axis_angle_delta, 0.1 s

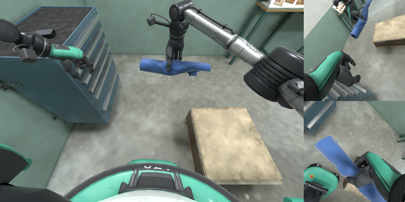R 552 -48 153, -57 1 -82, 82 -2 -57, 24, tips 20 18 125, 21 60 127, 4 53 126, -13 53 121, -28 51 109. L 444 304 193, -1 0 -100, -70 72 0, 20, tips 15 -22 124, 16 -72 125, 6 -43 74, -10 -41 66, -21 -39 60. Base. Head 4 52. Camera 111 5 526, 55 4 -83, 6 -100 -1

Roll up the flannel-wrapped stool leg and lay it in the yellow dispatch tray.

right position: 0.0 0.0 0.1; rotation: 0.70 -0.71 0.03 0.1; gripper: 0.9; thumb: -0.4 2.3 -0.5; index: -0.1 -1.4 -0.5; middle: 0.0 -0.6 -0.3; ring: 0.0 -0.1 -0.1; little: 0.1 -0.2 -0.1
left position: 0.0 0.0 0.0; gripper: 2.0; thumb: 0.0 0.0 0.0; index: 0.0 0.0 0.0; middle: 0.0 0.0 0.0; ring: 0.0 0.0 0.0; little: 0.1 0.0 -0.1
base: 0.8 0.1 0.0
